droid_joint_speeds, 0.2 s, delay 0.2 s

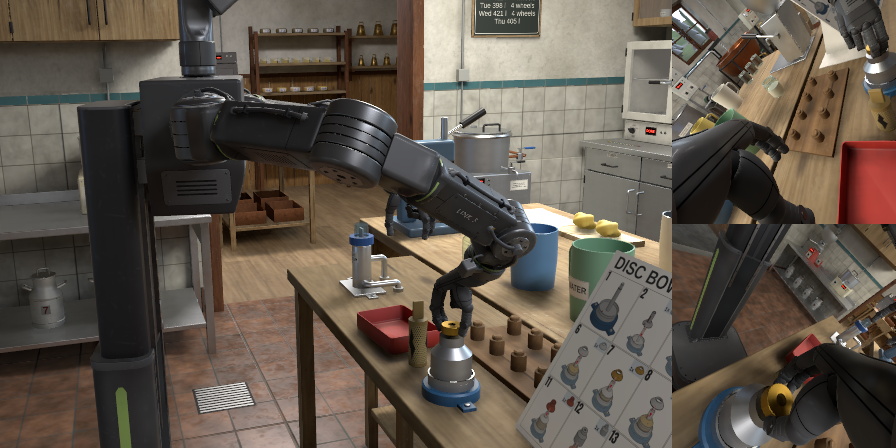R joints 94 54 -124 83 137 -68 -111, 455 -278 117, 0 -1 -100, -50 87 0, 27, tips 11 18 104, 20 58 106, 5 58 105, -8 34 53, -18 33 48. L joints 80 38 -92 126 46 -70 65, 445 25 202, 0 0 -100, -87 50 0, 60, tips 13 -3 104, 20 -76 105, 6 -75 105, -9 -34 55, -18 -32 50. Torso joints 840. Base. Camera 156 -1349 546, 10 97 -23, 99 -11 -2

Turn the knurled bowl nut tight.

[0.32, 0.43, -0.40, 0.76, -1.13, 1.29, 2.41, 0.85, 0.000, 0.000, 0.000, 0.000, -0.005, -0.001, 0.000, 0.000, 0.000, 0.000, 0.000, -0.005, -0.004, 0.003, -0.006, 0.00, 0.00, 0.00, -0.01, 0.00, 0.00, 0.00, 0.25, 0.000, 0.000, 0.000, 0.000, 0.000, 0.000, 0.000, 0.000, 0.000, 0.000, 0.000, 0.000, 0.000, 0.000, 0.000, 0.000, 0.000, 0.000, 0.00]
